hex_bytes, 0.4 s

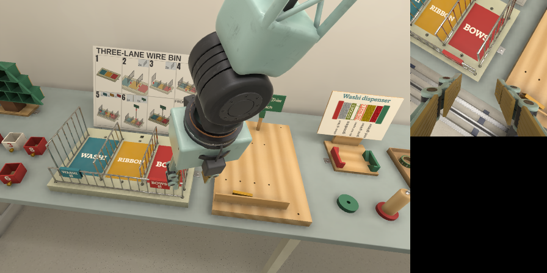R -8 465 353, -13 95 28, 95 4 30, 66. Camera 603, 4 68 73, 100 -6 0

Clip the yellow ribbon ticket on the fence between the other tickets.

7D6CA67F46D47D2B6D9F6
